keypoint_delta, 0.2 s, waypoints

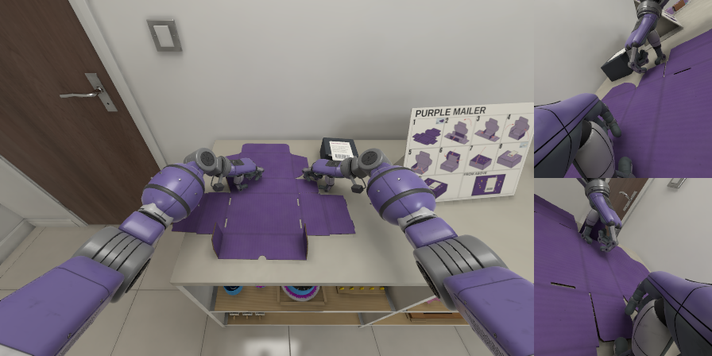R 167 518 471, -19 97 14, -79 -24 57, 21, tips 15 22 107, 17 70 107, 6 44 74, -10 40 66. L -55 518 474, 19 97 14, -80 23 -55, 18, tips 17 -23 106, 17 -70 108, 6 -43 74, -10 -40 66. Base. Head 0 46. Camera 522, 0 72 70, 100 0 0

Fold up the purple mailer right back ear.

R495490500494500503501501498t503502499i500500500r500500501 L500504499505500503498501498t501500500i500500501m500500500r500500501 B500500500 E500500
